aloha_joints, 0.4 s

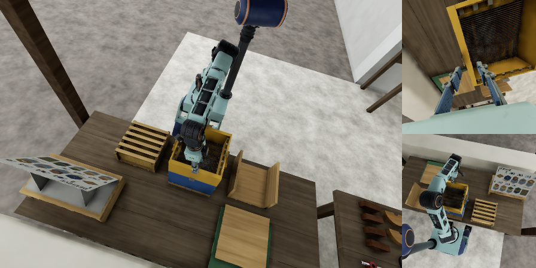R joints -29 24 -32 91 -155 -73 81, 516 98 385, -4 19 -98, -100 1 5, 46. Torso joints 361. Base. Camera 912 96 1228, -55 -3 -83, -27 95 15
[-0.510, 0.420, -0.560, 1.583, -2.711, -1.276, 1.422, 0.33, 0.361, 0.000, 0.000, 0.000]

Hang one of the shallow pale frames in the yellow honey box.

[-0.513, 0.412, -0.560, 1.591, -2.714, -1.272, 1.423, 0.33, 0.361, -0.014, 0.000, -0.001]
